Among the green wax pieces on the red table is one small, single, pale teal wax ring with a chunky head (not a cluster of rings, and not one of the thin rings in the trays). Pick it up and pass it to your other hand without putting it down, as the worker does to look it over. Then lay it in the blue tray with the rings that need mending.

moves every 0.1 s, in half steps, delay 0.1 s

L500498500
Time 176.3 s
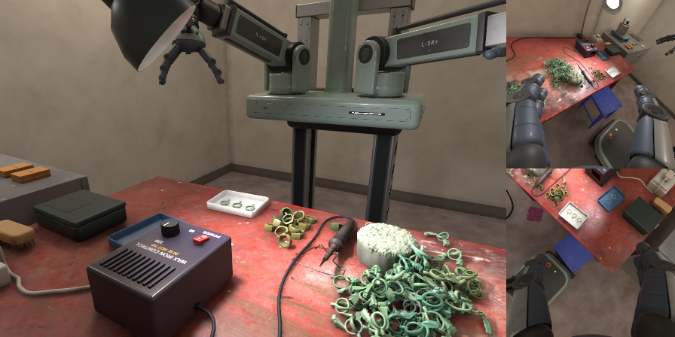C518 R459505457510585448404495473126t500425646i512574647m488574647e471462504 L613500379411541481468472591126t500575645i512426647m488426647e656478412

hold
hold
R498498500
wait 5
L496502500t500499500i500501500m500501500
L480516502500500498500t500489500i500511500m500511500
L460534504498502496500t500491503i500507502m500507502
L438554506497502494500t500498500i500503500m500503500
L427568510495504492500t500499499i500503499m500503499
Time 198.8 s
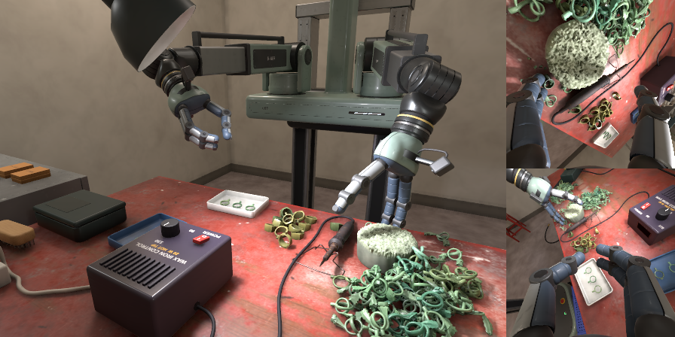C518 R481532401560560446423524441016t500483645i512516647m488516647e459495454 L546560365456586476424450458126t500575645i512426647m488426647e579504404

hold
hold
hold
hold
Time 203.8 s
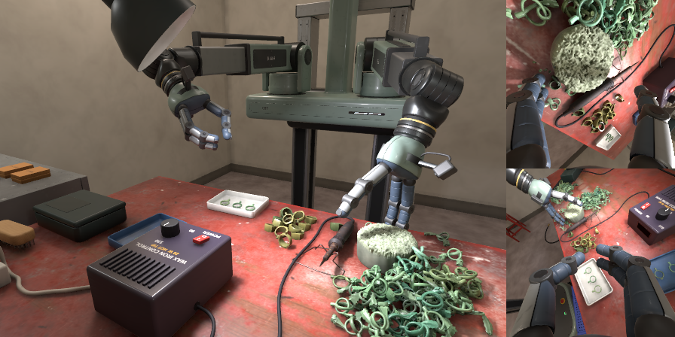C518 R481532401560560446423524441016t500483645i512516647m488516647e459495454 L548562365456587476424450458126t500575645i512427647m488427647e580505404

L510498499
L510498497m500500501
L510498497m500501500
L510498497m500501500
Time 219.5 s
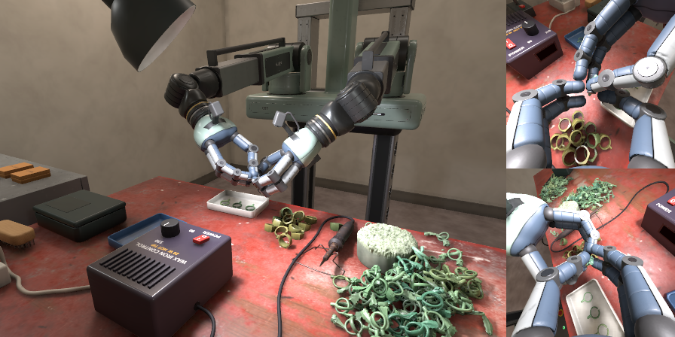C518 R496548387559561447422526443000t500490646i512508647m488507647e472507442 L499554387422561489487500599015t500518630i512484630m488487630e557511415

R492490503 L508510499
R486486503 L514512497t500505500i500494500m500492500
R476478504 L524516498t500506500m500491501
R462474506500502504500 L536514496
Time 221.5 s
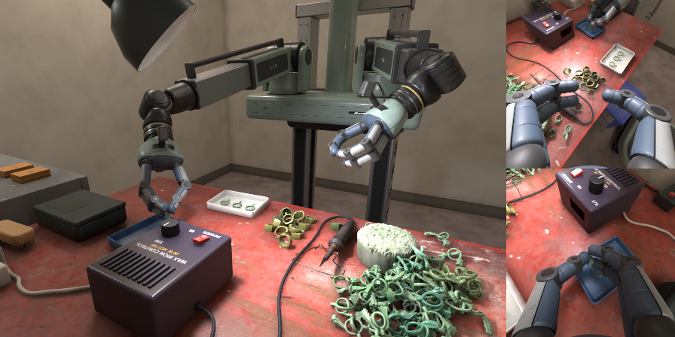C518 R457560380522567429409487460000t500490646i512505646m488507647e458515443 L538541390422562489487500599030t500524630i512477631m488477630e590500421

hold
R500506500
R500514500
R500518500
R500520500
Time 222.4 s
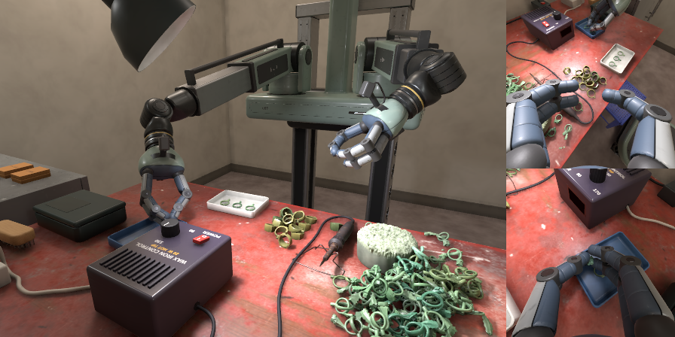C518 R457565379522567429409487460000t500490646i512505646m488507647e458518443 L538541390422562489487500599030t500524630i512477631m488477630e589500421

R500508502
R498506502
hold
hold
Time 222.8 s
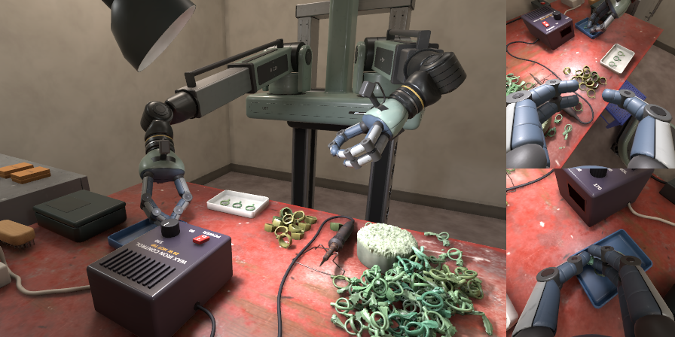C518 R457567380522567429409487460000t500491645i512505646m488507647e458520443 L538541390422562489487500599030t500524630i512477631m488477630e589500421

R500500502
hold
hold
Rt500501499
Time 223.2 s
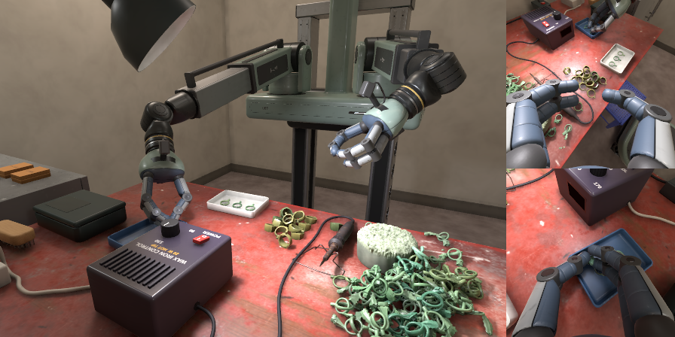C518 R457567380522567429409487460000t500491645i512505646m488507647e457520443 L538541390422562489487500599030t500524630i512477631m488477630e589500421

Rm500499500
Rt500499500i500501500m500501500
Rt500497500i500504500m500503500
Rt500495500i500506500m500505499
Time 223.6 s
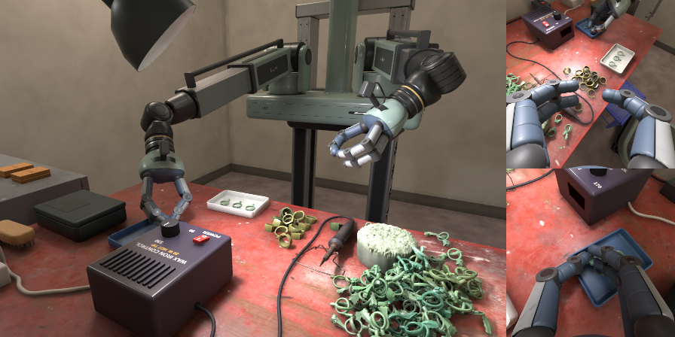C518 R457567380522567429409487460000t500490645i512505646m488508648e457520443 L538541390422562489487500599030t500524630i512477631m488477630e589500421

Rt500493500i500508500m500508499
Rt500496501i500507501m500506500
Rt500498500m500503500
hold
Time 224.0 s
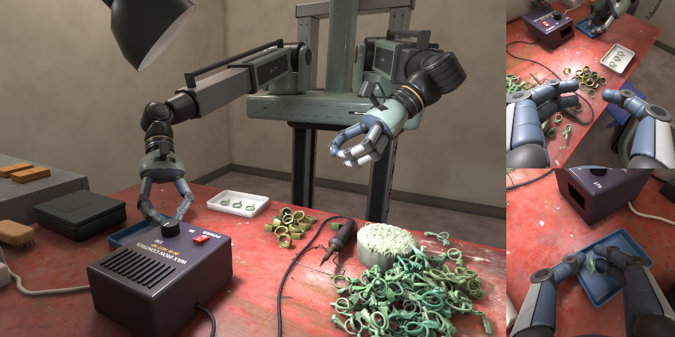C518 R457567380522567429409487460012t500484646i512513646m488515647e457520443 L538541390422562489487500599030t500524630i512477631m488477630e589500421

R500496500
R500494500t500496500i500504500m500503500
R500488500i500504500
R500484500t500494500i500506500m500506500
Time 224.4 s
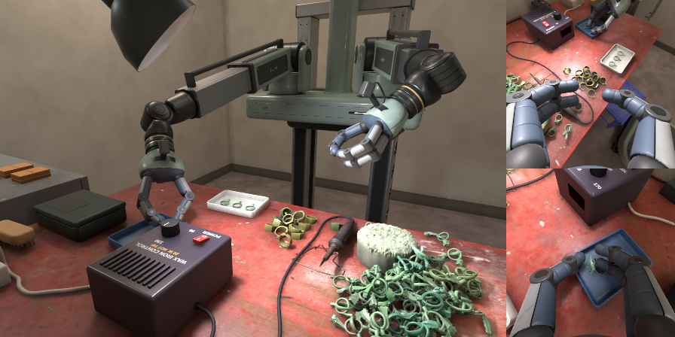C518 R457566380522567429409487460017t500482645i512516646m488517647e457520443 L538541390422562489487500599030t500524630i512477631m488477630e589500421

R500474502t500489500i500512500m500511500
R499462506m500510500
R495446515
R491434525
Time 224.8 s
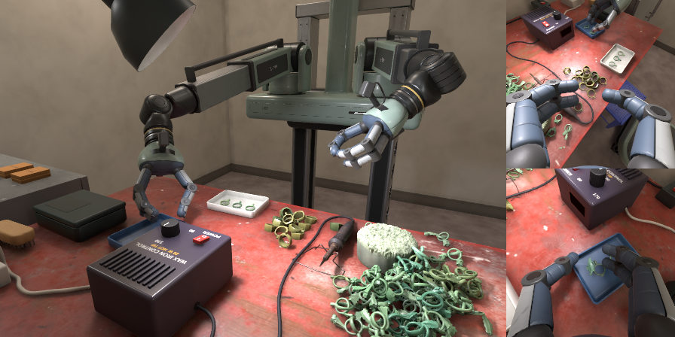C518 R457562380522567429409487460036t500472645i512526647m488526647e458517444 L538541390422562489487500599030t500524630i512477631m488477630e589500421

R488426539
R483424552
R480430562
R479436567
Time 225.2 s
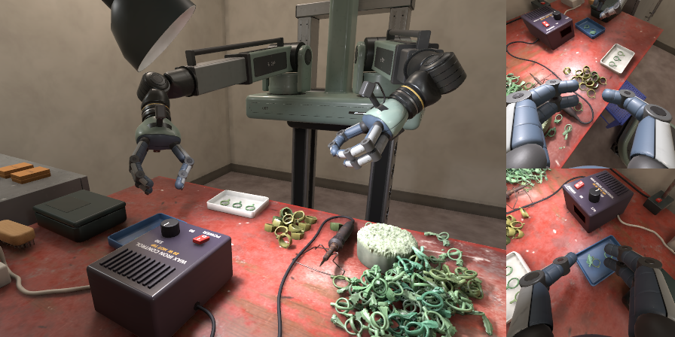C518 R455549387522567429409487460039t500471645i512528647m488528647e456507449 L538541390422562489487500599030t500524630i512477631m488477630e589500421

R480448562
R483460554
R489474533
hold
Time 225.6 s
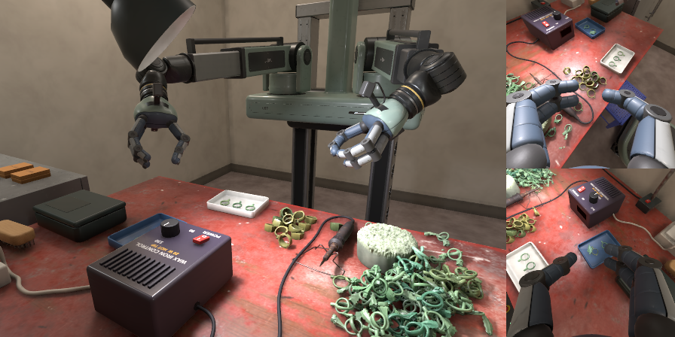C518 R452541398522567429409487460040t500471645i512528647m488528647e454498459 L538541390422562489487500599030t500524630i512477631m488477630e590500421

L500498500
hold
hold
hold
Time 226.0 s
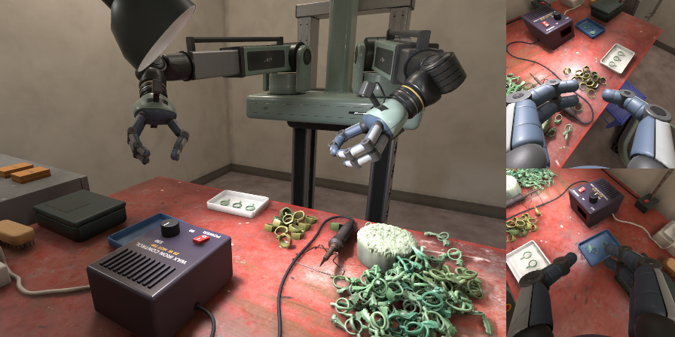C518 R451540399522567429409487460040t500471645i512528647m488528647e454497461 L538541390422562489487500599030t500524630i512477631m488477630e589500421

hold
hold
hold
hold
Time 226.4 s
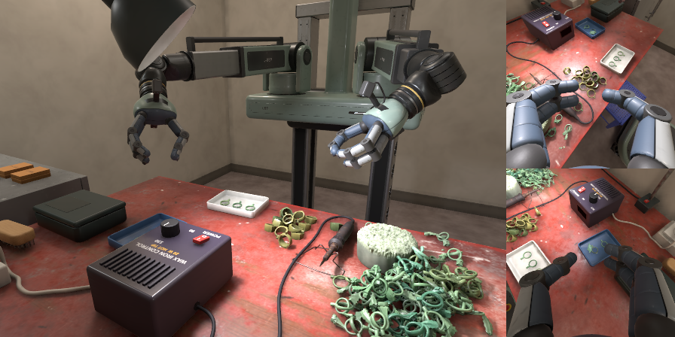C518 R451540399522567429409487460040t500471645i512528647m488528647e454497461 L538541390422562489487500599030t500524630i512477631m488477630e589500421

done
